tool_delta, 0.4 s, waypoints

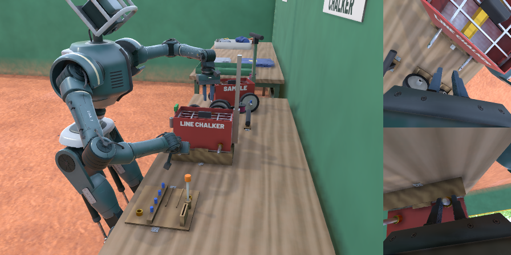R -48 642 1275, 15 58 80, -98 1 18, 23. L 85 488 1561, 3 100 -9, -97 0 -26, 24. Base. Camera 1459, 0 38 92, 100 0 0

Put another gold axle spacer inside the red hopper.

R477502531500500500477 L500500500500500501500 B500500500
